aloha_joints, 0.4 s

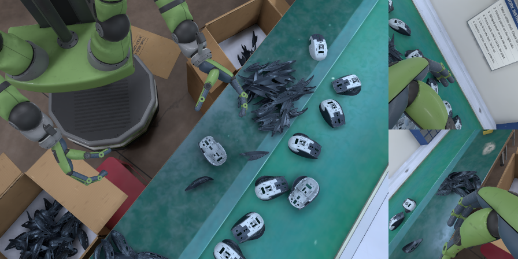R joints -51 30 -17 107 -25 7 100, 581 191 951, 5 81 -58, 90 -28 -32, 54, tips 15 4 146, 23 74 144, 6 74 144. L joints 29 -18 -9 135 -18 -21 95, 497 555 1050, 98 -16 -13, -12 -95 30, 118, tips 15 27 141, 23 -110 144, 6 -110 144. Torso joints 283. Camera 799 442 1850, -30 4 -95, 13 99 0
[0.505, -0.320, -0.158, 2.352, -0.307, -0.360, 1.651, 1.00, 0.015, 0.027, 0.141, 0.023, -0.110, 0.144, 0.006, -0.110, 0.144, -0.892, 0.522, -0.294, 1.875, -0.443, 0.119, 1.749, 0.46, 0.015, 0.004, 0.146, 0.023, 0.074, 0.144, 0.006, 0.074, 0.144, 0.283]

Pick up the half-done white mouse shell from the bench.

[0.433, -0.333, -0.167, 2.321, -0.274, -0.131, 1.745, 1.00, 0.015, 0.027, 0.141, 0.023, -0.110, 0.144, 0.006, -0.110, 0.144, -1.197, 0.809, -0.488, 1.624, -0.402, 0.351, 2.038, 0.38, 0.015, 0.010, 0.147, 0.023, 0.071, 0.144, 0.006, 0.072, 0.144, 0.283]
